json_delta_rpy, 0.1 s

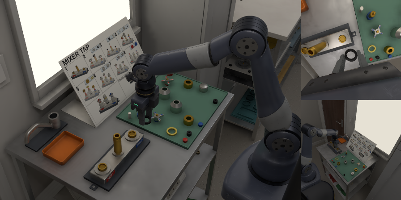R 485 185 991, 0 -1 -100, 14 -99 1, 38. Base. Camera -145 928 1917, 48 -59 -65, -77 -64 1

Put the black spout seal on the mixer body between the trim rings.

{"arm": {"position": {"x": 5.4, "y": 26.4, "z": 4.2}}}
